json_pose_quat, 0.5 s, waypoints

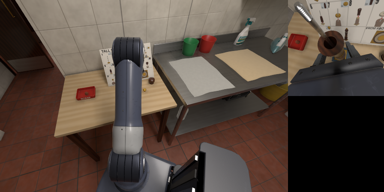R 355 -551 144, 61 -36 -70, -50 -87 1, 64. Camera -32 78 745, 23 -62 -75, -93 -35 0
{"arm": {"position": [0.355, -0.551, 0.144], "rotation": [0.104, 0.892, -0.236, 0.371], "gripper": 0.064}}

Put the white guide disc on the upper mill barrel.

{"arm": {"position": [0.337, -0.540, 0.157], "gripper": 0.066}}
